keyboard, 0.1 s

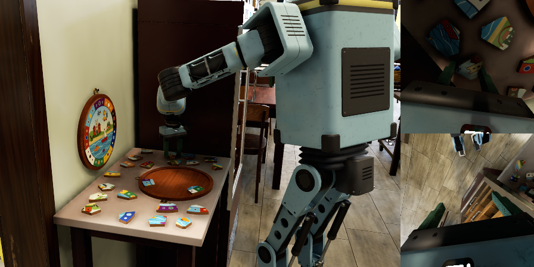R 355 239 1535, 0 100 0, -84 0 -54, 110. L -99 552 1478, 0 100 0, -81 0 -59, 54. Base. Camera 569, 1 30 95, 100 -4 0

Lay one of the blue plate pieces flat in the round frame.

L> r8 s5 q2 x6
